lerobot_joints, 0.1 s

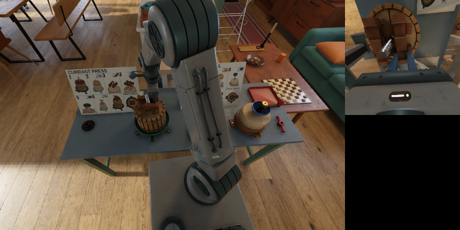R joints -28 25 -10 112 6 44 109, 494 159 247, 0 0 -100, 100 -6 0, 23. Torso joints 540. Base. Head -8 57. Camera -7 140 818, 54 -8 -84, -15 -99 0
{"j1.pos": -28.4, "j2.pos": 25.3, "j3.pos": -10.0, "j4.pos": 111.7, "j5.pos": 5.9, "j6.pos": 43.6, "j7.pos": 108.6, "grip.pos": 21, "t1.pos": 539.9, "forward.pos": 0.0, "left.pos": 0.0, "turn_left.pos": 0.0, "pan.pos": -8.4, "tilt.pos": 56.7}

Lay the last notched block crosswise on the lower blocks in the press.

{"j1.pos": -28.4, "j2.pos": 25.2, "j3.pos": -10.0, "j4.pos": 111.7, "j5.pos": 5.9, "j6.pos": 43.5, "j7.pos": 108.6, "grip.pos": 30, "t1.pos": 539.7, "forward.pos": 0.1, "left.pos": 0.0, "turn_left.pos": 0.0, "pan.pos": -8.4, "tilt.pos": 56.7}
